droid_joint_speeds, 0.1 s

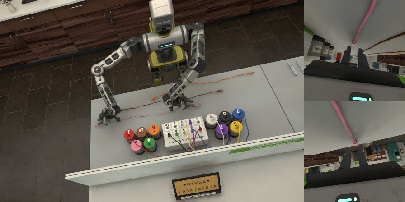R joints 89 65 -121 84 45 -85 -54, 423 -596 43, -3 -79 -61, 100 -5 0, 21. L joints 93 -11 -131 69 96 -103 -15, 433 96 42, 0 79 -62, -100 0 0, 21. Torso joints 429. Base. Camera 1112 -72 1351, -50 -7 -86, 14 98 -17

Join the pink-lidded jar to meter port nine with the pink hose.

[-0.07, -0.03, -0.01, -0.19, -0.06, 0.20, -0.10, 0.81, -0.03, 0.15, -0.08, 0.11, -0.15, 0.11, -0.08, 0.81, 0.000, 0.000, 0.000, 0.00]
